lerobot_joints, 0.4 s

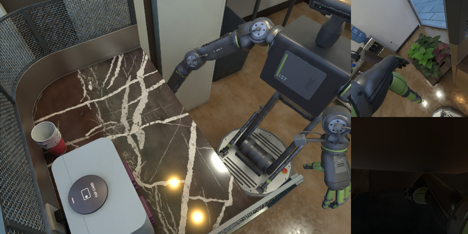R joints 43 43 -115 35 -62 -56 -143, 566 -514 699, 82 14 -55, 52 -57 63, 0, tips 14 43 125, 21 49 125, 3 49 127, -12 47 122, -28 49 109. L joints 137 51 -118 128 91 -105 128, 380 275 1084, -1 -1 -100, -47 -88 2, 96, tips 15 13 123, 21 -106 124, 4 -106 125, -12 -107 121, -28 -104 102. Torso joints 405. Base. Camera 851 184 1822, -36 -42 -84, -75 66 -1
{"right_j1.pos": 43.4, "right_j2.pos": 42.7, "right_j3.pos": -115.3, "right_j4.pos": 34.5, "right_j5.pos": -62.0, "right_j6.pos": -56.3, "right_j7.pos": -142.6, "right_grip.pos": 0, "right_thumb_x.pos": 13.8, "right_thumb_y.pos": 42.6, "right_thumb_z.pos": 125.4, "right_index_x.pos": 20.8, "right_index_y.pos": 48.9, "right_index_z.pos": 125.1, "right_middle_x.pos": 2.6, "right_middle_y.pos": 48.7, "right_middle_z.pos": 126.6, "right_ring_x.pos": -12.3, "right_ring_y.pos": 47.3, "right_ring_z.pos": 121.9, "right_little_x.pos": -27.9, "right_little_y.pos": 49.1, "right_little_z.pos": 109.3, "left_j1.pos": 137.0, "left_j2.pos": 51.5, "left_j3.pos": -117.9, "left_j4.pos": 128.3, "left_j5.pos": 90.5, "left_j6.pos": -105.3, "left_j7.pos": 127.8, "left_grip.pos": 100, "left_thumb_x.pos": 14.9, "left_thumb_y.pos": 12.6, "left_thumb_z.pos": 122.8, "left_index_x.pos": 21.5, "left_index_y.pos": -106.2, "left_index_z.pos": 124.0, "left_middle_x.pos": 4.1, "left_middle_y.pos": -106.4, "left_middle_z.pos": 125.1, "left_ring_x.pos": -12.2, "left_ring_y.pos": -106.6, "left_ring_z.pos": 121.4, "left_little_x.pos": -27.8, "left_little_y.pos": -104.4, "left_little_z.pos": 102.1, "t1.pos": 404.9, "forward.pos": 0.0, "left.pos": 0.0, "turn_left.pos": 0.0}

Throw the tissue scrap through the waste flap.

{"right_j1.pos": 42.3, "right_j2.pos": 36.1, "right_j3.pos": -116.3, "right_j4.pos": 20.1, "right_j5.pos": -64.2, "right_j6.pos": -51.2, "right_j7.pos": -134.8, "right_grip.pos": 0, "right_thumb_x.pos": 16.6, "right_thumb_y.pos": 60.5, "right_thumb_z.pos": 119.2, "right_index_x.pos": 20.1, "right_index_y.pos": 39.4, "right_index_z.pos": 121.5, "right_middle_x.pos": 4.0, "right_middle_y.pos": 42.5, "right_middle_z.pos": 123.6, "right_ring_x.pos": -12.2, "right_ring_y.pos": 47.8, "right_ring_z.pos": 121.8, "right_little_x.pos": -27.8, "right_little_y.pos": 49.6, "right_little_z.pos": 109.3, "left_j1.pos": 137.1, "left_j2.pos": 51.6, "left_j3.pos": -117.9, "left_j4.pos": 128.4, "left_j5.pos": 90.6, "left_j6.pos": -105.3, "left_j7.pos": 127.8, "left_grip.pos": 100, "left_thumb_x.pos": 15.0, "left_thumb_y.pos": 13.2, "left_thumb_z.pos": 123.1, "left_index_x.pos": 21.4, "left_index_y.pos": -106.3, "left_index_z.pos": 123.9, "left_middle_x.pos": 4.1, "left_middle_y.pos": -106.6, "left_middle_z.pos": 124.9, "left_ring_x.pos": -12.1, "left_ring_y.pos": -106.1, "left_ring_z.pos": 121.8, "left_little_x.pos": -27.8, "left_little_y.pos": -104.3, "left_little_z.pos": 102.2, "t1.pos": 404.9, "forward.pos": -0.2, "left.pos": 0.0, "turn_left.pos": 0.0}
